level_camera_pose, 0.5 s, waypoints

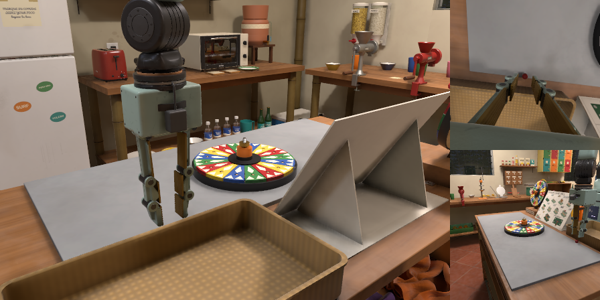R -112 351 641, 0 100 0, 82 0 58, 41. Base. Camera 431, 0 34 94, 100 1 0
R472588410500600500582500558041 B500500500

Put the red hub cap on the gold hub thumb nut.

R472598410
